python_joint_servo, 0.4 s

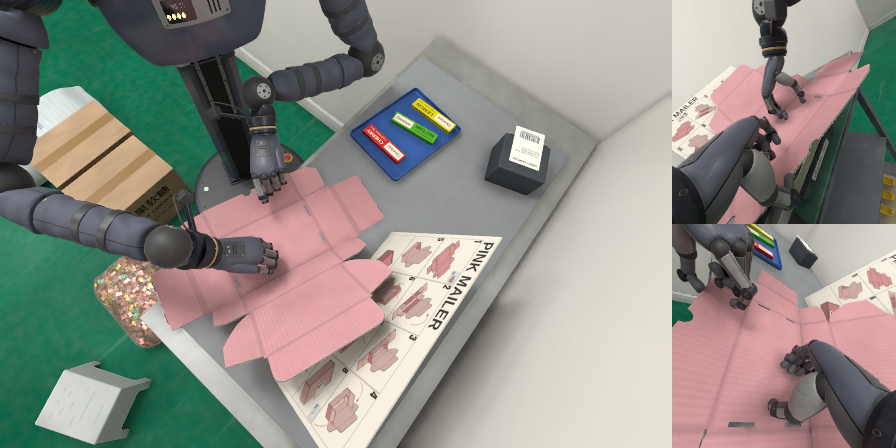R joints 42 39 -60 98 72 -58 -31, 487 -91 875, 1 0 -100, 27 96 1, 50, tips 15 16 124, 20 82 125, 4 80 125, -12 83 121, -27 85 109. L joints 15 28 -76 128 -30 -77 61, 352 1 884, 35 -6 -94, -88 34 -35, 31, tips 17 -15 108, 16 -78 108, 6 -44 74, -10 -40 66, -22 -39 59. Torso joints 767. Camera 716 -47 1617, -28 21 -94, 44 90 7
right.servo_j([0.733, 0.678, -1.040, 1.706, 1.259, -1.004, -0.535])
right.gripper.move(0.050)
right.move_thumb(0.015, 0.016, 0.124)
right.move_index(0.020, 0.082, 0.125)
right.move_middle(0.004, 0.080, 0.125)
right.move_ring(-0.012, 0.083, 0.121)
right.move_little(-0.027, 0.085, 0.109)
left.servo_j([0.261, 0.497, -1.331, 2.238, -0.517, -1.336, 1.061])
left.gripper.move(0.031)
left.move_thumb(0.017, -0.015, 0.108)
left.move_index(0.016, -0.078, 0.108)
left.move_middle(0.006, -0.044, 0.074)
left.move_ring(-0.010, -0.040, 0.066)
left.move_little(-0.022, -0.039, 0.059)
torso.move(0.767)

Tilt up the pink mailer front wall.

right.servo_j([0.718, 0.677, -1.046, 1.686, 1.263, -0.989, -0.558])
right.gripper.move(0.053)
right.move_thumb(0.015, 0.014, 0.124)
right.move_index(0.021, 0.081, 0.125)
right.move_middle(0.004, 0.082, 0.125)
left.servo_j([0.248, 0.525, -1.336, 2.251, -0.604, -1.274, 1.107])
left.gripper.move(0.027)
left.move_thumb(0.014, -0.019, 0.106)
left.move_ring(-0.010, -0.040, 0.065)
left.move_little(-0.021, -0.039, 0.059)
